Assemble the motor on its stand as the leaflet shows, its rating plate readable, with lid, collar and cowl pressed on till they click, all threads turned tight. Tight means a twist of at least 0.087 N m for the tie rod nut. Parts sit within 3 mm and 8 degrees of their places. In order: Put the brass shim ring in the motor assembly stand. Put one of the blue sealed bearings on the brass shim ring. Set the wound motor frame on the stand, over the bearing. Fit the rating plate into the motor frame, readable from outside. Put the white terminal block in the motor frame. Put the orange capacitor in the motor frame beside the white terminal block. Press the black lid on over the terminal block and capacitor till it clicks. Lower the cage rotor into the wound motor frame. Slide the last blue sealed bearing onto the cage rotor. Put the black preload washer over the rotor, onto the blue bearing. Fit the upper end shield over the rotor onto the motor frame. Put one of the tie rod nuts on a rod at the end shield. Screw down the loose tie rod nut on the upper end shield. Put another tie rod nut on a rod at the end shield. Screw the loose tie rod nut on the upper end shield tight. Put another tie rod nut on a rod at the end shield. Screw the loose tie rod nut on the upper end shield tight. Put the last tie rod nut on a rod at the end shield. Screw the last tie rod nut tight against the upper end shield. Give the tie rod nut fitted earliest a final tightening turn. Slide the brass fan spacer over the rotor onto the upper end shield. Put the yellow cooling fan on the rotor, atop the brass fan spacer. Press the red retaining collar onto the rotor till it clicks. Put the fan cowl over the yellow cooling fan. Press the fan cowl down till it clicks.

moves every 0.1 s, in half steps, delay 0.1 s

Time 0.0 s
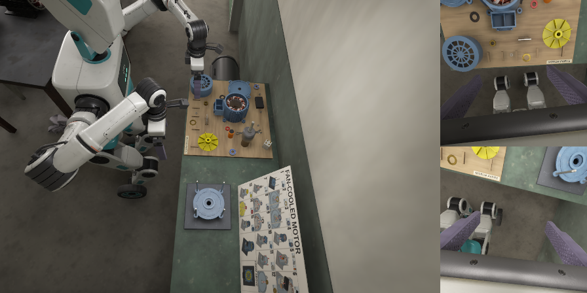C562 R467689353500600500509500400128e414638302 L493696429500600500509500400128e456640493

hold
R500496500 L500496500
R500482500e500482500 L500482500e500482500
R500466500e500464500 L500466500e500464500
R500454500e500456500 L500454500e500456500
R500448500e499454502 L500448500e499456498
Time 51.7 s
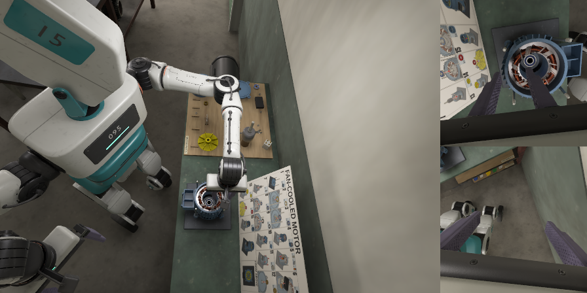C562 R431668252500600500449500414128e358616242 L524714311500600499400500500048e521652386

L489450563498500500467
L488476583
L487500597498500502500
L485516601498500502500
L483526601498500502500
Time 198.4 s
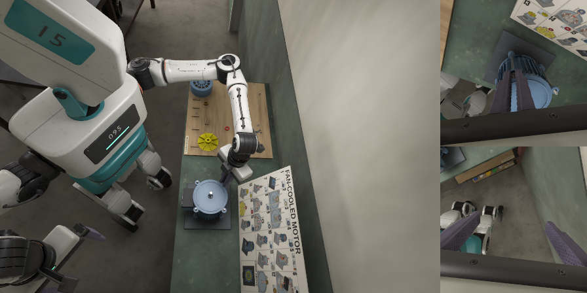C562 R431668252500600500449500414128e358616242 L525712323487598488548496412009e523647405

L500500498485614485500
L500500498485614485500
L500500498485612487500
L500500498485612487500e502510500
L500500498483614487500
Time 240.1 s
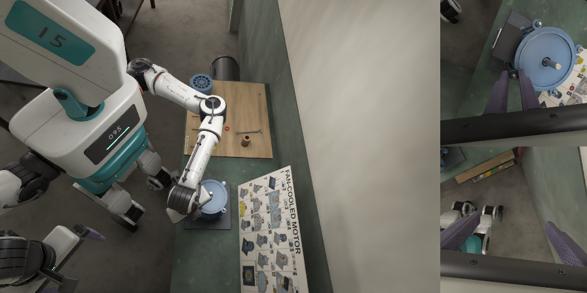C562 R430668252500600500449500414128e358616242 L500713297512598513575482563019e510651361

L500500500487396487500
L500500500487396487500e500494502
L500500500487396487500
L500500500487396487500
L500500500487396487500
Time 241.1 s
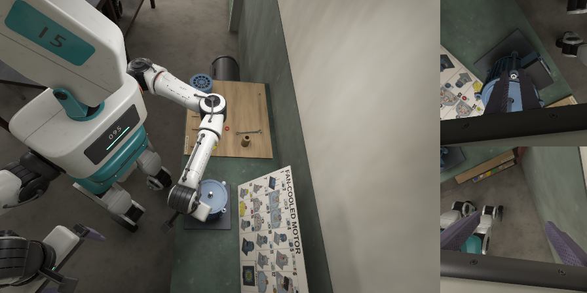C562 R430668252500600500449500414128e358616242 L500713297512599512408507539019e510649361

L500500500487396487500e500494502
L498500500487396487500
L500500502487396487500
L500500500487396487500e500496502
L500500500487396487500
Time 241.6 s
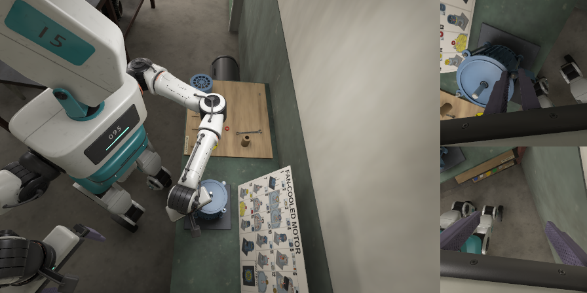C562 R431668252500600500449500414128e358616242 L500713297512598512419517443019e510648361

L500500500487396487500
L500500500487396487500e500494502
L500500500487396487500
L500500500487396487500
L500500500487398489488e500492502
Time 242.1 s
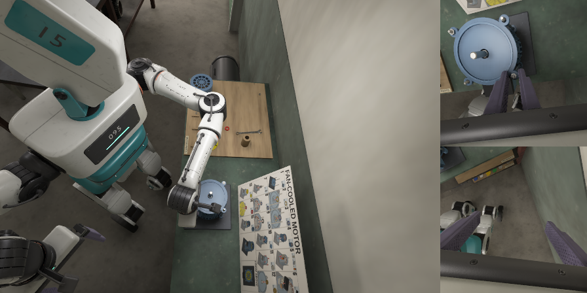C562 R431668252500600500449500414128e358616242 L500713297513598513507512401019e510647361

L500500500489416489500
L500500500493440491500
L500500500496470496500
L500500500498490500500
hold
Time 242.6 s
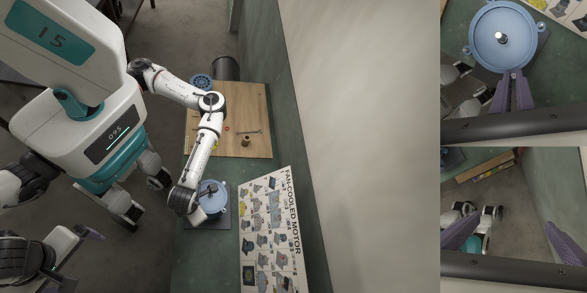C562 R430668252500600500449500414128e358616242 L500713297512598513560503420009e509646361

hold
hold
hold
L500500500504520502500
L500500500506544504500
L500500500509574509500
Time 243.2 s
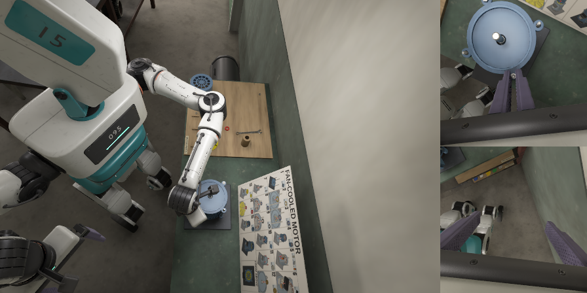C562 R431668252500600500449500414128e358616242 L500713297512598513552504414009e509646361

L500500500513600513500
L500500500515610515500e500502500
L500500500515612515500
L500500500515614515500
L500500500515614515500e498502496
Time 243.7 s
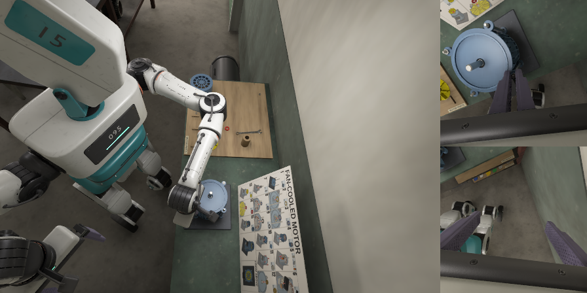C562 R431668252500600500449500414128e358616242 L500713297512599512458516411009e510648362

L500500500515614513500
L500500500515614513500
L500500500515614515500
L500500500515614515500e500502500
L500500500515612513500
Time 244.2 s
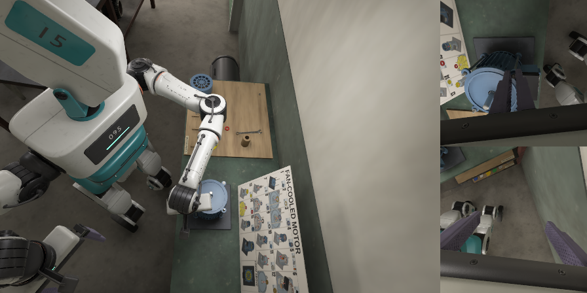C562 R431668252500600500449500414128e358616242 L500713297512599512401512500009e510649361

L500500500513612513500
L500500500513614515500e500496500
L500500500515614515500
L500500500515614513500
L500500500513614513500
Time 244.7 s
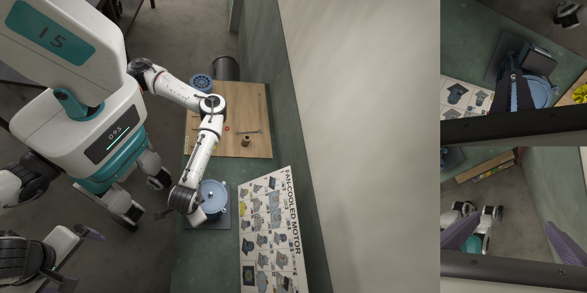C562 R430668252500600500449500414128e358616242 L500713297512598513453494588009e510649361

L500500500515614515500
L500500500515612515500e498498496
L500500500515612515500
L500500500515614515500
L500500500515614515500e500500502
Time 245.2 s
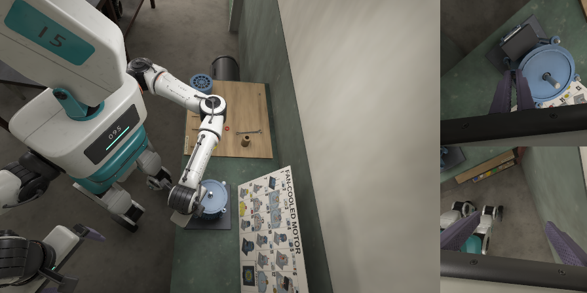C562 R430668252500600500449500414128e358616242 L500713297512598512557483580009e510650361

L500502500513610513510
L500500500511588511500
L500500500507560509500
L500502500504530504500
L500502500500506500500
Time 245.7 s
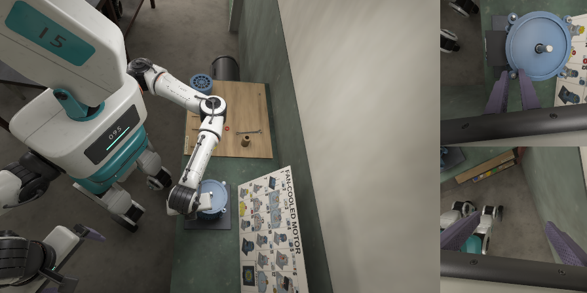C562 R431668252500600500449500414128e358616242 L500713297512599512598486512019e510651361

L500500500498486498500
L500500500496468496500
L500500500492438493500e500496500
L500500500489410489500
L502500500487398487500
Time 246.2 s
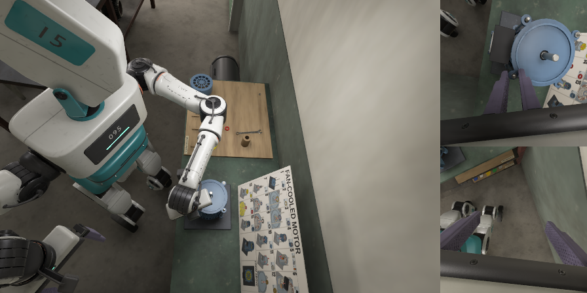C562 R431668252500600500449500414128e358616242 L500713297512599512588484545019e510651361

L500500500487396487500e498492498
L500500500487394487500
L500500500487394487500
L500500500487396487500
L500500500489396487500
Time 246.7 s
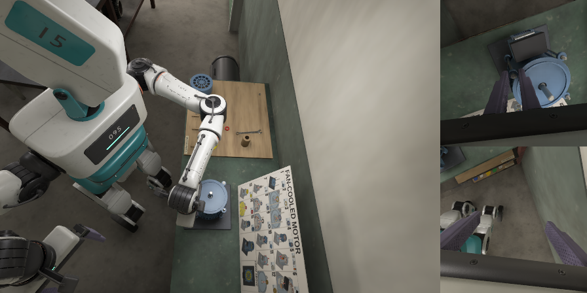C562 R431668252500600500449500414128e358616242 L500713297512599512506487599019e510650362

L500500500489396487500e498492500
L500500500487396487500
L500500500487396487500
L500502500487396487500
L500500500487396487500e498492498
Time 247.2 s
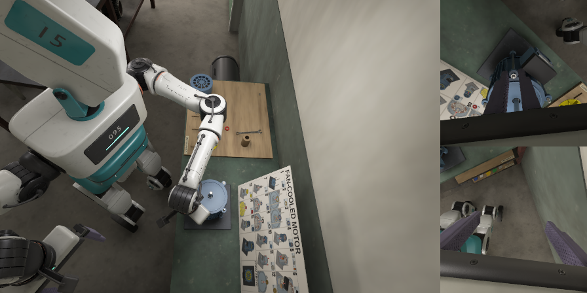C562 R431668252500600500449500414128e358616242 L500713297512599512419503558019e510650361

L500500500487396487500
L500500502487394487500
L500500502487396487500
L500500500489396487500
L500500500489396487500e496492496
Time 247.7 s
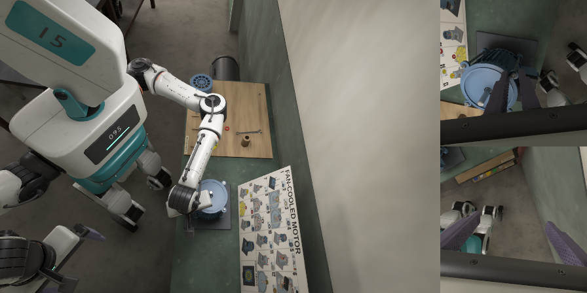C562 R431668252500600500449500414128e358616242 L500713297512598512409516463019e510649362

L500500500487396487500
L500500500487396487500
L500500500487396487500
L500500500487396487500e500492502
L500500500487396487500
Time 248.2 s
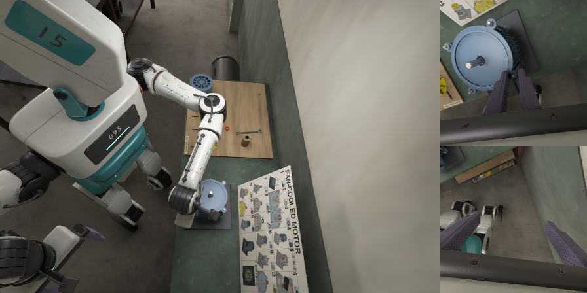C562 R431668252500600500449500414128e358616242 L500713297512598513485514402019e510648361

L500500500487398487488
L500500500489416489500
L500500500493440491500
L500500500496468496500
hold
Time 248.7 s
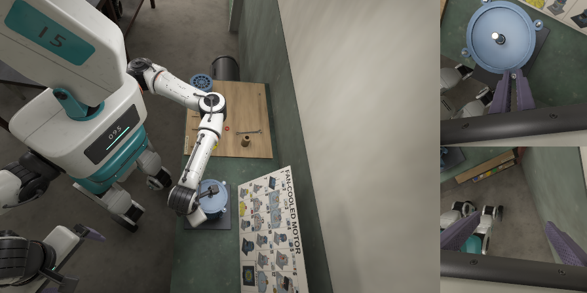C562 R431668252500600500449500414128e358616242 L500713297512598513558503419010e510647361

hold
hold
hold
hold
L500500500502518502500e500494502
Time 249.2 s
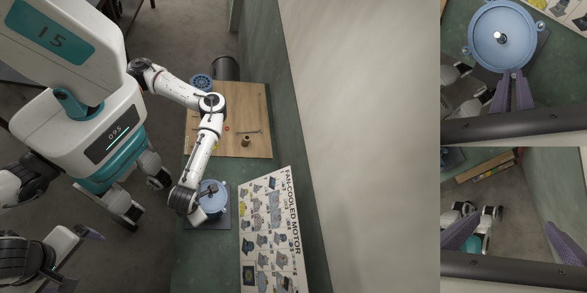C562 R431668252500600500449500414128e358616242 L500713297512598513559503419009e510647361

L500500500506542506500
L500500500509574511500
L500500500513600513500
L500500500515610513500e500502502
L500500500515614513500
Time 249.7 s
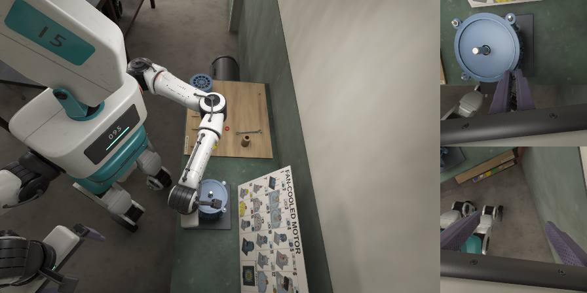C562 R431668252500600500449500414128e357616242 L500713297512599512499512401009e510648362

L500500500515614515500
L500502500515612515500e500502500
L500502500515612513500
L500502500515614513500
L500502500515614515500
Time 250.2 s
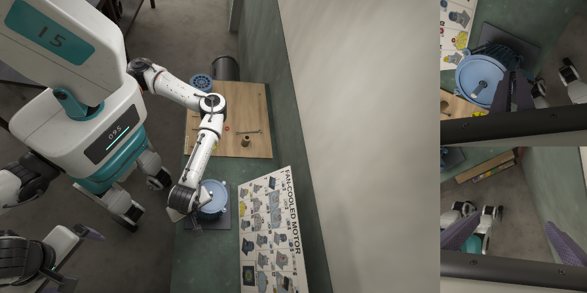C562 R430668252500600500449500414128e358616242 L500713297512599512416517448009e510648362

L500502502515612515500e500500500
L500502502515612513500
L500502502515614513500
L500502500515614513500
L500502500515612515500e500502502
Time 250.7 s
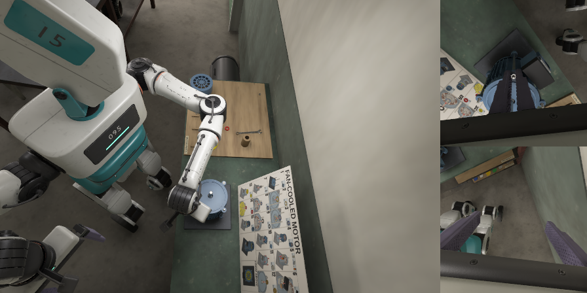C562 R430668252500600500449500414128e357616242 L500713297512598512421502561009e510650361

L500502500513612515500
L500502500515614515500
L500502500515614513500e500498502
L500502500515612513500
L500502500515612515500
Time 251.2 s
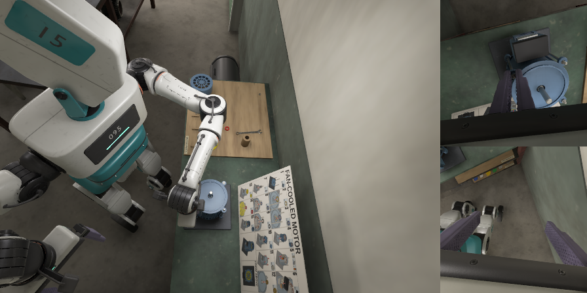C562 R430668252500600500449500414128e358616242 L500713297513598512517486597009e510650361

L500502500515614515500
L500502500515614515500e500496502
L500502500513608513510
L500502500511588511500
L500502500509562509500
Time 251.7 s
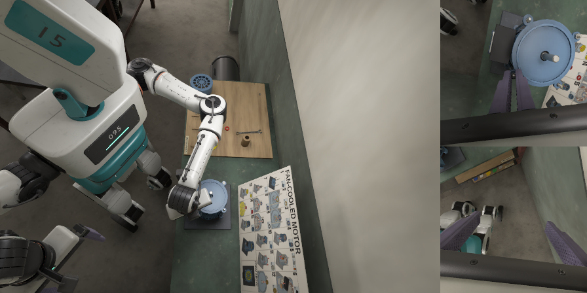C562 R430668252500600500449500414128e358616242 L500713297512598512594484531009e510650361

L500502500504530504500
L500502500500504500500
L500502500498486498500
L500502500496468496500
L500502500493438491500
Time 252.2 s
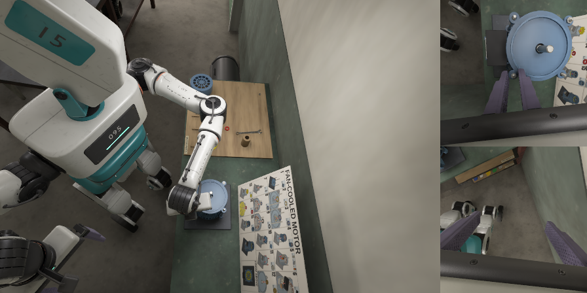C562 R430668252500600500449500414128e358616242 L500713297512598512598486516019e510651361

L500502502489410489500e500496500
L500502502487398489500
L500502502487394487500
L500502502487394487500e500498500
L500502502487396487500
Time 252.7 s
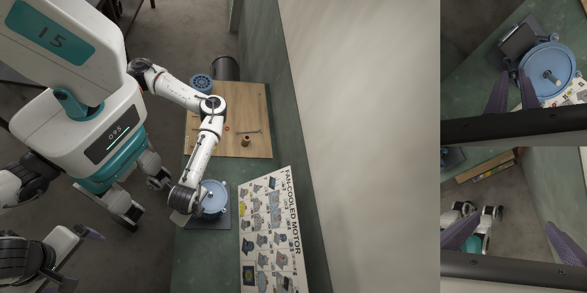C562 R431668252500600500449500414128e358616242 L500713297513598512544484588019e510651361

L500502502487396487500
L498502500487396489500e500500500
L498502500487396489500
L498502500487394487500
L500502500487394487500e500494502
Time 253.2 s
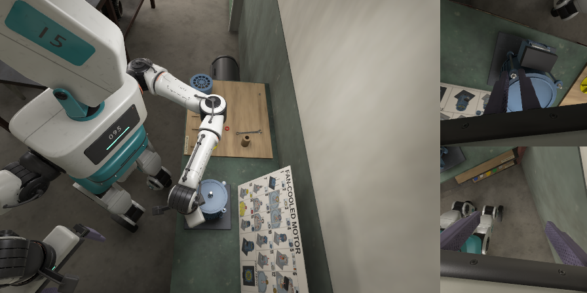C562 R431668252500600500449500414128e358616242 L500713297512598512448496585019e510650362

L500498500487396487500
L500500500487396487500
L500500498487396487500
L502500500487396487500e500494502
L502500502487396487500
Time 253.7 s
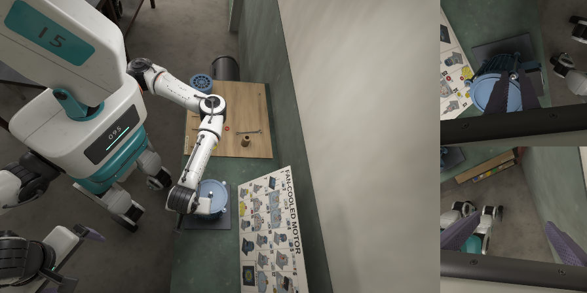C562 R430668252500600500449500414128e357616242 L500713297513598512401513502019e510650361

L500500502487396487500
L500502500487396487500e500496502
L500502500487396487500
L500502500487396489500
L500502500487396489500e500498500
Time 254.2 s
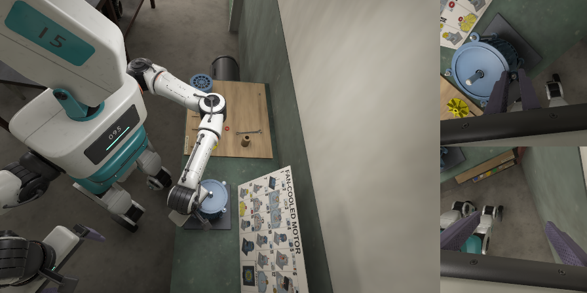C562 R430668252500600500449500414128e358616242 L500713297513598512448517417019e510648361

L500502502487394487500
L498502502487394487500
L498502502487400487488e500494502
L500502500489418489500
L500500500492440493500
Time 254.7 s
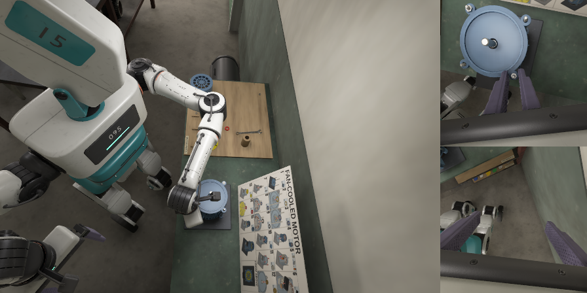C562 R431668252500600500449500414128e358616242 L500713297513598513541506409019e510647362

L500500500496468498500
hold
hold
L500502500500500500500
hold
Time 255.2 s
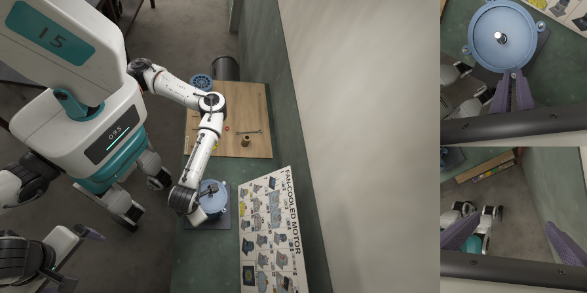C562 R430668252500600500449500414128e358616243 L500713297512598512559503420009e510647362

hold
L500502500504520502500
L500502500506544506500
L500502500509574511500e500498500
L500502500513600513500
L500502500515612513500
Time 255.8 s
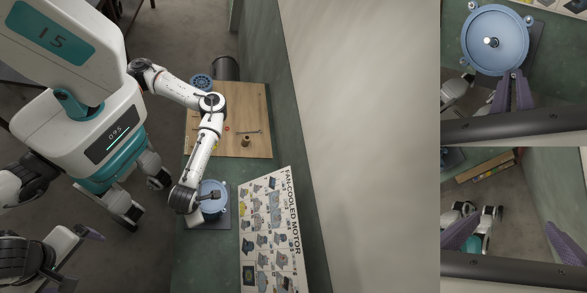C562 R431668252500600500449500414128e358616243 L500713297512599512531508405009e510647362

L500502500515612513500
L500502500515612515500e500502500
L500502500515614515500
L500502502515614513500
L500502502515614513500
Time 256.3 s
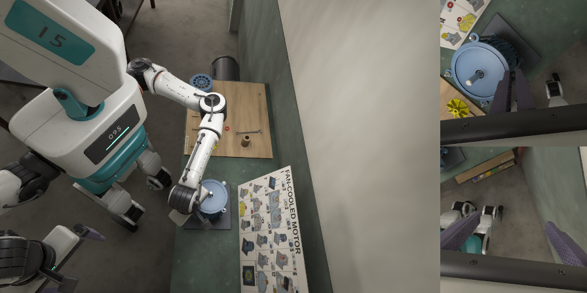C562 R430668252500600500449500414128e358616242 L500713297512599512430517430009e510648362

L500502502517614513500e498502498
L500502502515612515500
L500502502515612515500
L500502502515612513500e498500496
L500502502515614513500
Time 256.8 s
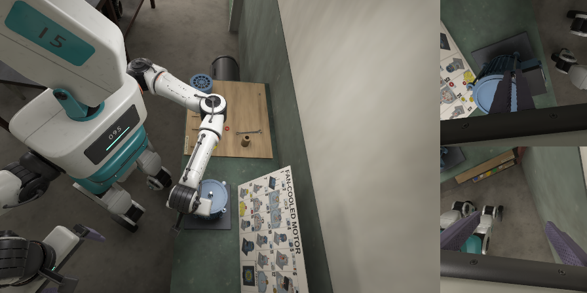C562 R430668252500600500449500414128e358616242 L500713297512599512403509521009e510650362

L500502500515614513500
L500502500515612515500
L500502500515612515500e500498502
L500502500515614515500
L500502500515614513500
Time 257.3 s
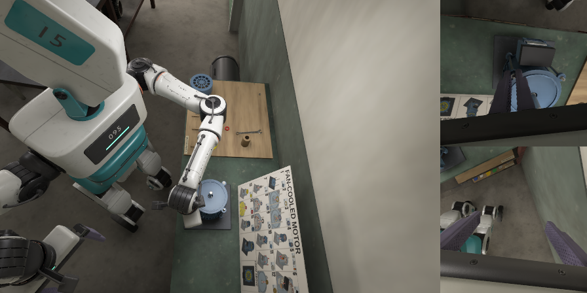C562 R431668252500600500449500414128e358616242 L500713297512599512484490598009e510650361

L500502500515612513500
L500502500515612515500e500498502
L500502500515614515500
L500502500513610513510
L500502500511588511500
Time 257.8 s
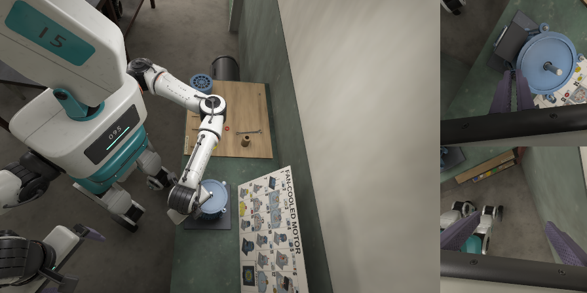C562 R430668252500600500449500414128e358616242 L500713297512598512580483557009e510650361

L500502500509560509500
L500502500506530504500
L500502500500504500500
L500502500498484498500
L500502500496468496500e500494502
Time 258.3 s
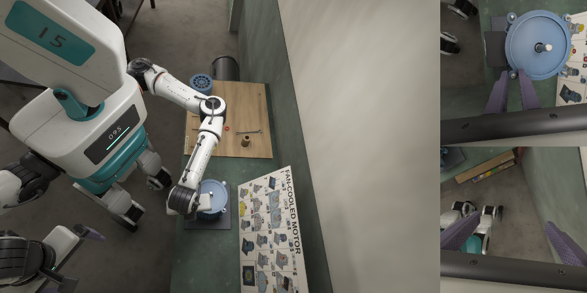C562 R430668252500600500449500414128e358616242 L500713297512598513598486512019e510651361

L500502500491434491500
L500502502487402489500
L500502502487390487500
L500502502487388487500e500498500
L500502502487388487500
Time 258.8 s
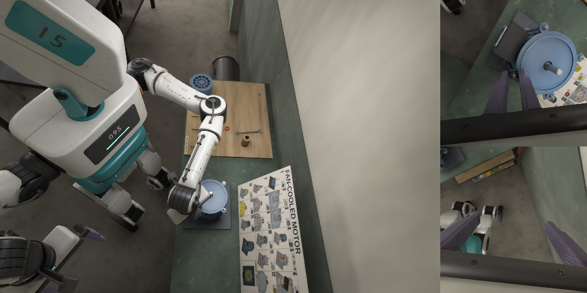C562 R431668252500600500449500414128e358616242 L500713297513598512566483573019e510651361

L500502502487388487500e500492502
L500502500487388487500
L500502500487392487481
L498502500489412489500
L498502500492438493500
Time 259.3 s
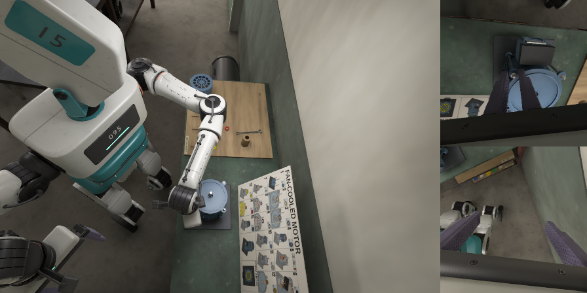C562 R430668252500600500449500414128e358616242 L500713297512598512466492594019e510650361

L500500500496466496500
hold
hold
hold
hold
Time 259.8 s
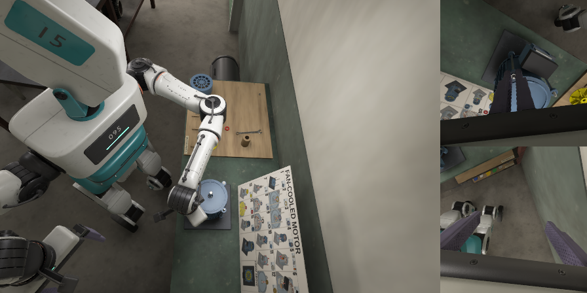C562 R430668252500600500449500414128e358616242 L500713297512598512440497580009e510650361

L500502500502520502500
L500502500506544506500
L502502502511572511500e500498502
L502502502513596513500
L502502502513594511500
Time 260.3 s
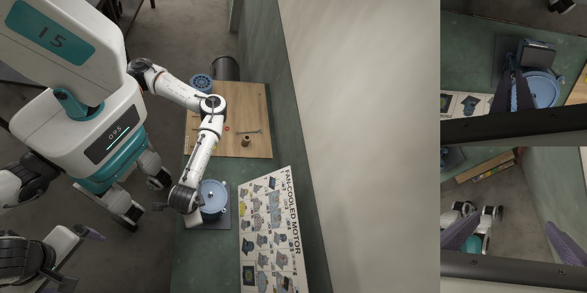C562 R430668252500600500449500414128e358616242 L500713297512599512478491597009e510650362

L502502500511578509500
L502502500510562507500
L502502500508550507500
L502502500508540505500e498494500
L500502500506530502500
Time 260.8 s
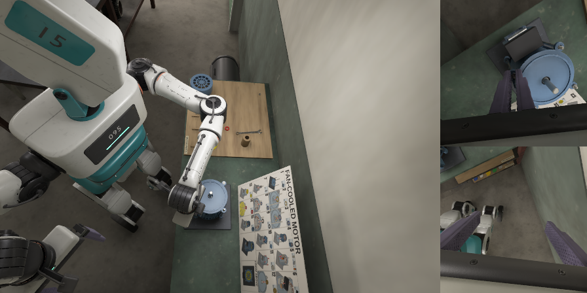C562 R430668252500600500449500414128e358616243 L500713297512599512540485590009e510651362

L500502500504516500500
L500502500502506500500
hold
hold
L500502500500502500510
hold
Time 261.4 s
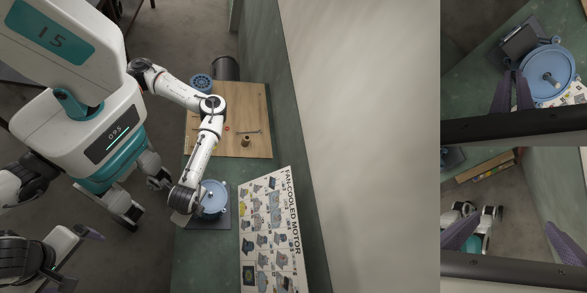C562 R430668252500600500449500414128e358616242 L500713297512598512549483586009e510650361

hold
hold
L500502500
L500502500
hold
hold
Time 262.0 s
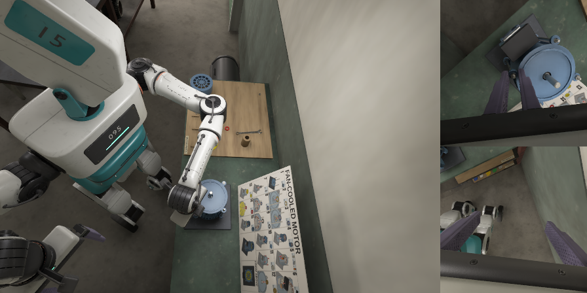C562 R430668252500600500449500414128e358616242 L500713297512598512549483585019e510650362

L500488500
L502470504500498500500
L509450519500488502500e503458516
L517440539500476502500e507434537
L529446566500460504500e519438564
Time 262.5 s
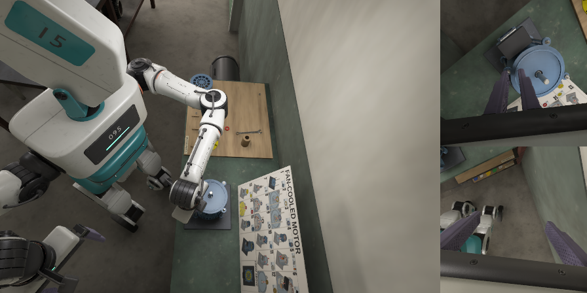C562 R430668252500600500449500414128e358616242 L501705300511599513544483588019e510645363

L539460593500444506500e534466589
L546484610498434506500e542494611
L550506618497430508503e539510623
L551520620497428508500e531520631
L554530618498426506500e518526634
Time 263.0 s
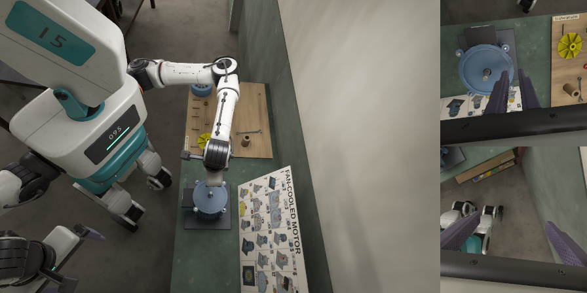C562 R431668252500600500449500414128e357616242 L513699328498599513489487599019e519638390

L554534616498428506500e504528633
L554536616496428506500e490530632
L554534616496428504500e476532631
L554534616496428502500e465532622
L556534614496430500500e456532613
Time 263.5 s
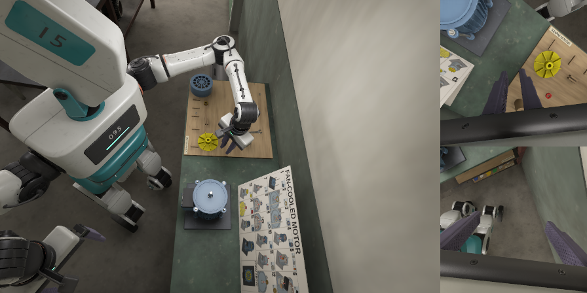C562 R431668252500600500449500414128e357616242 L528709360487599502428489569022e519646428

L558534614494430500500e446532606
L558534614494428500500e441530594
L558534614494428498500e438526582
L560534615496430496500
L560534617496430496500
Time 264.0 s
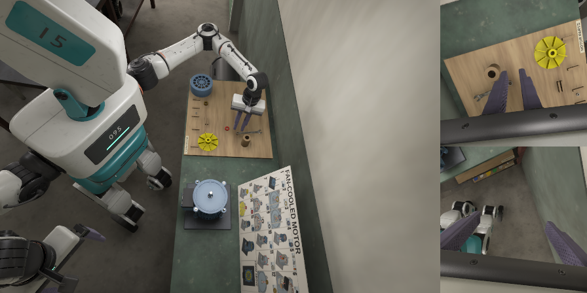C562 R431668252500600500449500414128e357616242 L544718392492599487401493507022e503655456

L562534617496428496500
L562534617496428496500
L562534617496430494500
L562532619499430492500
L561532621499428492500
